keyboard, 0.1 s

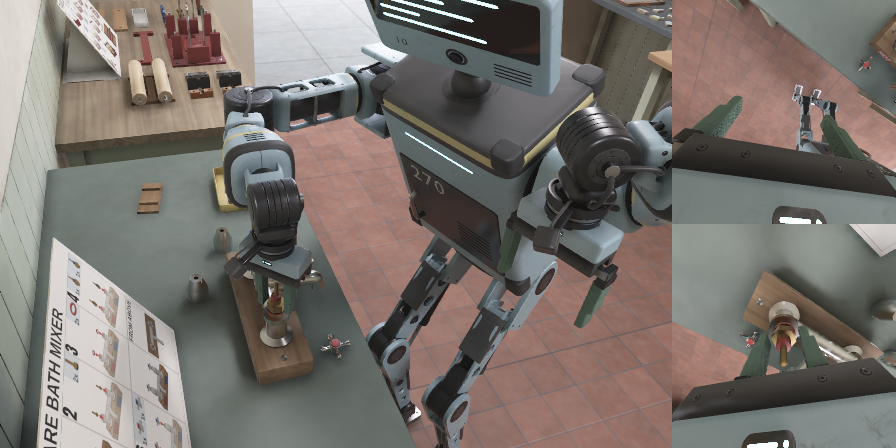R -64 720 697, 1 100 0, -90 1 44, 40. L 296 508 532, 0 100 0, -62 0 79, 110. Base. Camera 850, 3 62 79, 100 -5 0

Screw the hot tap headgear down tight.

-
